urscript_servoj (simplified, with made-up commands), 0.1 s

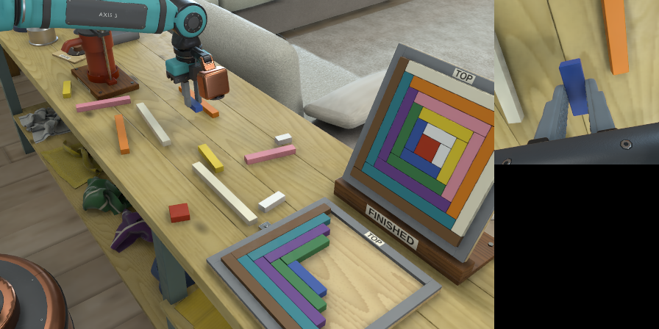R joints -3 9 96 0 73 87, 747 42 68, 1 0 -100, 99 11 1, 20. Base. Camera 329 -1047 719, 37 71 -60, 88 -47 -1
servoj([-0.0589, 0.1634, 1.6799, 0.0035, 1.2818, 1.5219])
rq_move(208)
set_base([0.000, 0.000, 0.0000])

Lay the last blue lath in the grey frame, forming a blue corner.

servoj([0.0358, 0.1510, 1.6741, 0.0171, 1.2798, 1.2490])
rq_move(255)
set_base([0.000, 0.000, 0.0001])
